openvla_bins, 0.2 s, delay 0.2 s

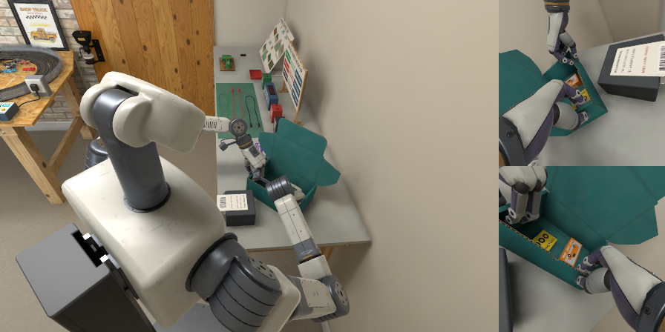R 138 148 1054, -5 70 71, 63 -53 57, 0, tips 15 42 124, 23 53 125, 6 53 125, -10 42 56, -22 42 51. L 15 43 1148, -5 71 70, -78 -47 42, 3, tips 15 -38 124, 24 -56 126, 8 -56 124, -11 -42 56, -22 -41 51. Base. Camera 915, 5 -71 -71

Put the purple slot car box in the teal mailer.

128 132 124 127 136 137 0 125 112 142 130 136 133 129 135 133 128 128 128 128 128 128 135 130 127 128 137 137 0 126 143 140 131 120 133 129 121 134 128 128 128 128 128 128 128 128 128
